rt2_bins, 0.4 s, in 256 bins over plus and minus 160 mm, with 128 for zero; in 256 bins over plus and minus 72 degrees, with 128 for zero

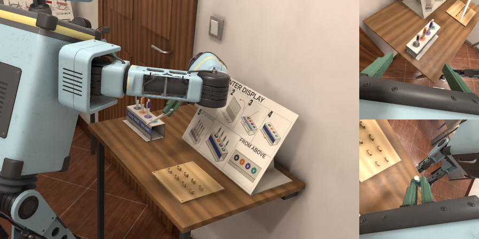R 328 -339 187, -70 21 -68, -46 59 66, 9. L 483 30 210, 4 -70 -71, -100 -5 -1, 110. Base. Camera -890 -1028 849, 79 42 -44, 50 -86 8

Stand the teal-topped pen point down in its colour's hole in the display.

0 160 167 139 87 138 83 254 128 128 128 128 128 128 0 128 128 128
